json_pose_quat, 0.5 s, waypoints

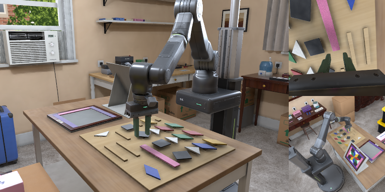R 669 210 71, -1 -1 -100, 99 -17 -1, 33. Base. Camera 1174 888 428, -59 -77 -25, -80 60 0
{"arm": {"position": [0.669, 0.210, 0.071], "rotation": [0.001, 0.764, 0.646, -0.006], "gripper": 0.033}, "base": [0.000, 0.000, 0.000]}

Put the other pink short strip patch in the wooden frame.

{"arm": {"position": [0.667, 0.284, 0.050], "rotation": [0.000, 0.704, 0.710, -0.004]}, "base": [0.000, 0.001, -0.001]}
